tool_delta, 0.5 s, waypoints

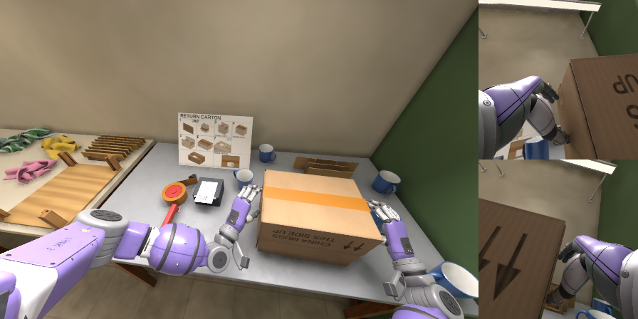R 411 494 278, -23 44 87, 16 -86 48, 74, tips 11 2 124, 19 92 125, 4 92 125, -12 93 121. L 70 494 334, 65 38 65, 0 86 -51, 74, tips 11 -3 124, 20 -92 125, 4 -92 125, -12 -92 121. Base. Head 7 41. Camera 1437, 0 66 75, 100 0 0

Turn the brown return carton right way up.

R506528500523499508501t508499500i503500500m500500500r500500500 L505473500480499487502t509503501i502501501m500500500r500500500 B500500500
